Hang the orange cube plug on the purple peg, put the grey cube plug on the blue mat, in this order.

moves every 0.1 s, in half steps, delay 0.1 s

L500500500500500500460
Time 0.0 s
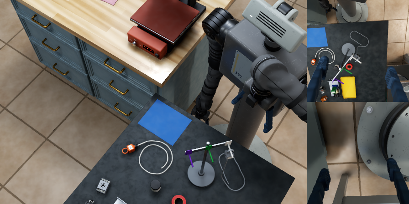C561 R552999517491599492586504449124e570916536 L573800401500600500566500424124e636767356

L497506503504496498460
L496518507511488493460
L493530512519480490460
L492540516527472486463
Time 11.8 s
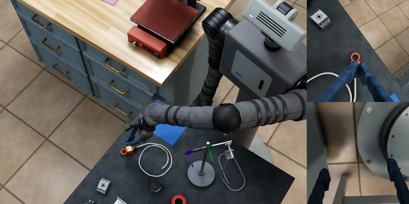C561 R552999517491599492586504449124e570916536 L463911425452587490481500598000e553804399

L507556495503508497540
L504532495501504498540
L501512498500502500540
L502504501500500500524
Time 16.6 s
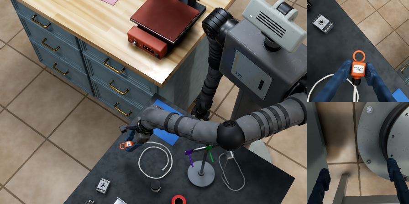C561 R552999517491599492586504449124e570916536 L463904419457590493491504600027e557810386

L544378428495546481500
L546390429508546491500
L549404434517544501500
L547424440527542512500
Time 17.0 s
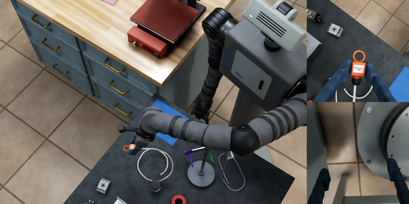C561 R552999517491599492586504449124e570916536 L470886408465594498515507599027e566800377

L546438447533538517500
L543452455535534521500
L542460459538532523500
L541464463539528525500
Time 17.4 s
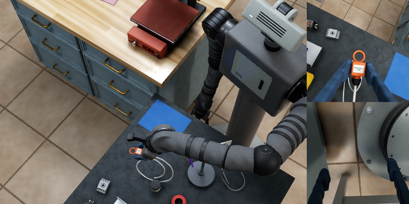C561 R552999517491599492586504449124e570916536 L477875399461590521536494593027e581802359

L539468465541528526500
L538472467541526526500
L537476468541524526500
L535478470541524526500
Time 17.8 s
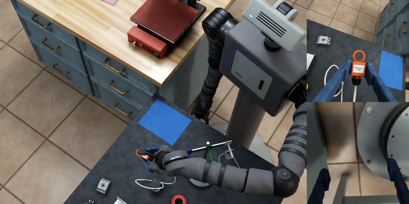C561 R552999517491599492586504449124e570916536 L483869393455577545551481584027e595814347

L537480471541524526500
L536480472542522527500
L536480472544522526500
L536480472544522526500
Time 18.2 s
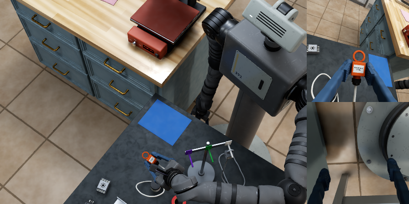C561 R552999517491599492586504449124e570916536 L489866389452558566564472571027e604828342

L537480474542522527500
L539482472542522527500
L541482472544520529500
L543482470544520529500
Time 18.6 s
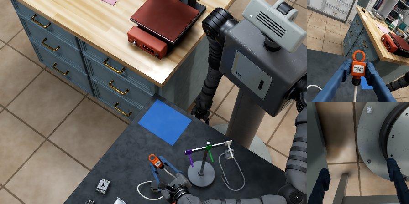C561 R552999517491599492586504449124e570916536 L495863384455534582576467555027e607840342

L543480470544520529500
L545480470541520529500
L547480469541520529500
L551482467543520530500
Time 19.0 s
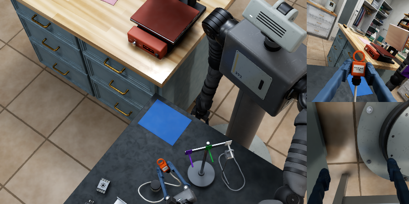C561 R552999517491599492586504449124e570916536 L502860379461507592586468539027e607849344

L555482465543518530500
L563482464541516532500
L573484462540514533500
L593486457536506535500
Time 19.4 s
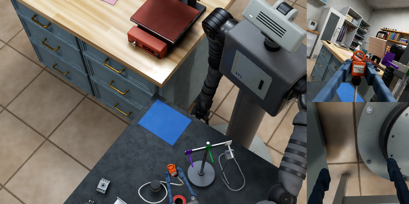C561 R552999517491599492586504449124e570916536 L510857374471480594594476524027e604856347

L606490460532498534500e572540492
L592492486524494528500
L563492515515494520500
L531492525
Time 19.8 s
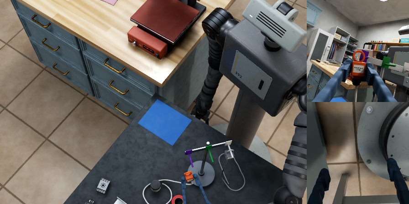C561 R552999517491599492586504449124e570916536 L525856368477459589597489520027e612863347

L513494519503498505500
hold
hold
hold
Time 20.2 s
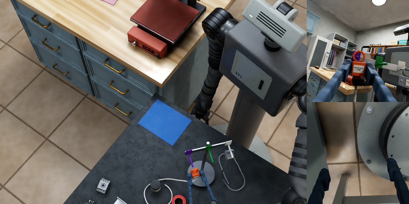C561 R552999517491599492586504449124e570916536 L529855371478455587597494521027e618865346

hold
L494502513
L490504525502500501500
L487504538
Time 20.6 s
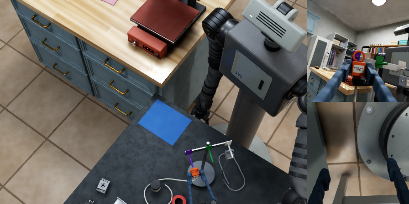C561 R552999517491599492586504449124e570916536 L529855372478455587597494521027e618865346

L487504541
L488502542
L488502542
L490506541
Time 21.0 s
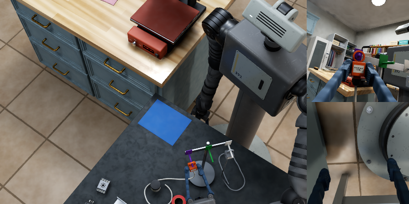C561 R552999517491599492586504449124e570916536 L527855378478454586598494521027e618867347

L492508535500500500540
L495506525500500500540
L499504514500500500540
L499502504500500500540
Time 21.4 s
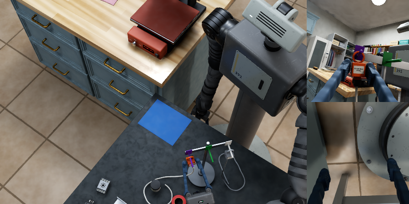C561 R552999517491599492586504449124e570916536 L525856384479454586598494521043e619869348

L500502500500500500535
L500500500
hold
hold
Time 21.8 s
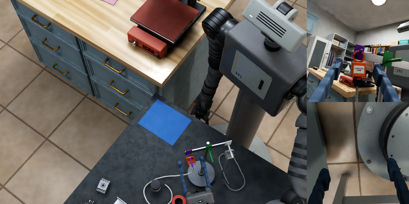C561 R552999517491599492586504449124e570916536 L525856384479454586598494521074e619869348

hold
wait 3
L506512477
L514526452500500500467
L532534430e501492496
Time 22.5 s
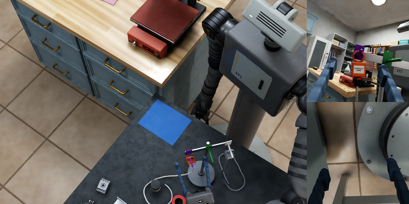C561 R552999517491599492586504449124e570916536 L526857383479454586598494521091e618869348

L553534427497498500500
L582526448496498502500
L608516476495498503500
L625510500493500505500
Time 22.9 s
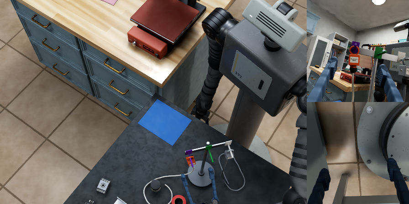C561 R552999517491599492586504449124e570916536 L533862373478455587597494522080e622868347

L633506512493500505500
L634504517492502506500e625474490
L626500521e617468493
L591490534496502505500
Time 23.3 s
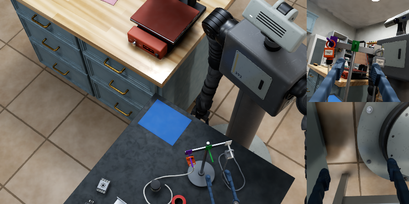C561 R552999517491599492586504449124e570916536 L553863373478458588597497523058e642866345

L551482545
L519482539
hold
hold
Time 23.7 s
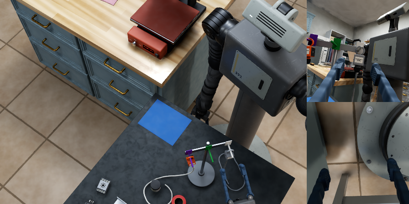C561 R552999517491599492586504449124e570916536 L564861379479459589597500523058e654862344

hold
hold
hold
L495490522497500500500
L490482544494500501500
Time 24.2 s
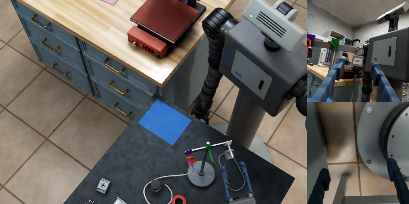C561 R552999517491599492586504449124e570916536 L564861380479459589597500523058e654862344

L487476557
L487476554
L489482538
hold
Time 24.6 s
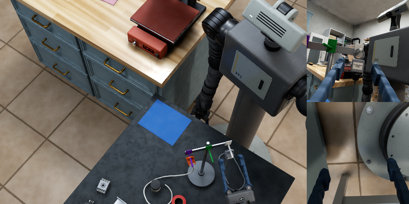C561 R552999517491599492586504449124e570916536 L562858387480461590597501522058e655862344

L498496509
L500500503500500500460
L502500501500500500460
L500500500500500500460
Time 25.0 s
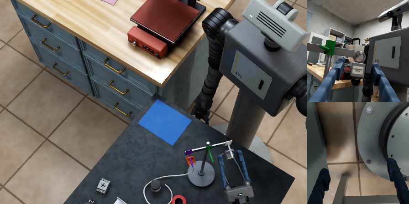C561 R552999517491599492586504449124e570916536 L562856390480461590597501522058e655861344

L500500500500500500460
L500500500500500500473
hold
L501500498
L503496490
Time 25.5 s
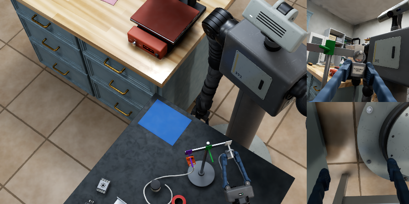C561 R552999517491599492586504449124e570916536 L562856390480461590597501522027e655861344

L505492478
L508490465
L510494454e499486494
L512496448
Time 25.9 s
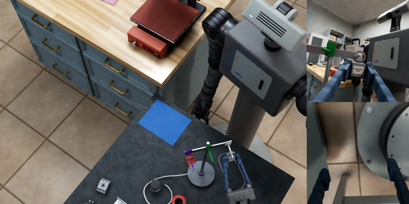C561 R552999517491599492586504449124e570916536 L563855386479461590597501523027e655861344

L513498443
L514498442
L513498443
L510498459
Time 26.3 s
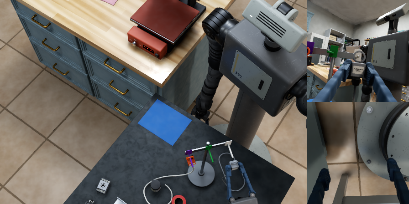C561 R552999517491599492586504449124e570916536 L565855377479461590597501523027e655859343

hold
L502498491
hold
hold
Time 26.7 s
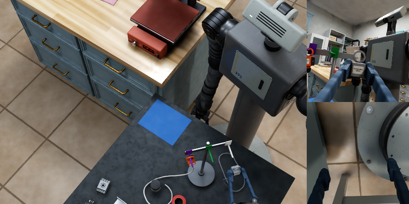C561 R552999517491599492586504449124e570916536 L566855373480461590597501522027e655859343

hold
L500524516498490499500
L500550534496478499500
L502574554493464499500
L499584567491456498500
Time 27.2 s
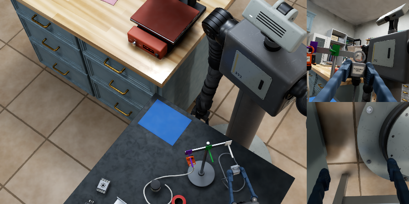C561 R552999517491599492586504449124e570916536 L566858375476462589596501526027e657859344

L496584574488450495500e587484523
L490578578488448493500
L485570581488448490500
L478562583487448487500
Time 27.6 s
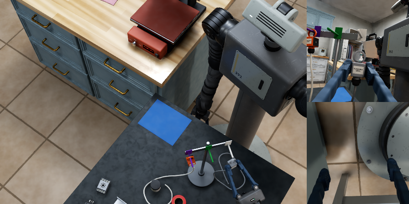C561 R552999517491599492586504449124e570916536 L565870386454466582587502549027e670858347

L470554584486450483500
L460548583485450480500
L448544582486452476500
L437544580486456473500
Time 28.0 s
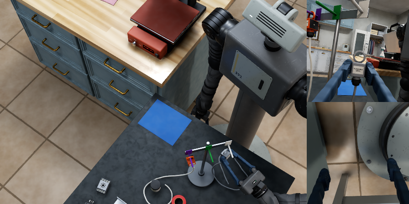C561 R552999517491599492586504449124e570916536 L561879400431475568570500571027e679857351

L425546578484458469500e505566535
L413548574482460465500e495602553
L404552566481462463500
L399556554478464464500e445630561
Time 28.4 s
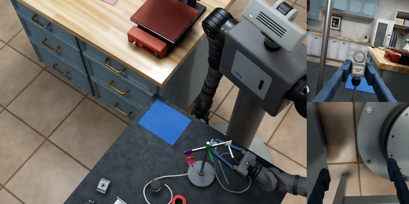C561 R552999517491599492586504449124e570916536 L549887413415491551552498586027e681866356

L395554543472468464500e412618544
L391550534470472465500e380600526
L398540530467478462500e357578509
L406532532466484459500e340558502
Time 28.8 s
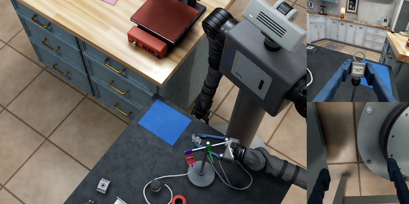C561 R552999517491599492586504449124e570916536 L533896421407514535536501593027e669885364

L421522533465490458500e331542500
L431514536465494458500
L442506542465496458500
L446498549465498458500
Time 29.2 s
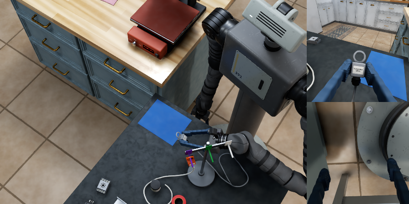C561 R552999517491599492586504449124e570916536 L519900426411539523530511595027e644893365

L452494559466500456500
L455494567470504455500
L458498576475508451500e309474565
L462504583483514452500e327462567
